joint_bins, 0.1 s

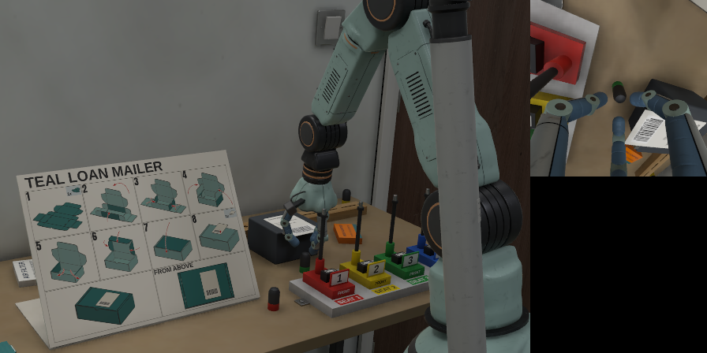R joints 26 13 127 4 22 6, 341 -190 72, 11 -11 -99, 81 -56 15, 34, tips 0 -25 146, 22 13 146, -22 13 147. Torso joints 205. Base. Camera -342 1221 702, 47 -83 -30, -86 -50 5

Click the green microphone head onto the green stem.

128 129 128 128 127 127 61 128 128 128 128 128 128 128 128 128 128 128 128 128
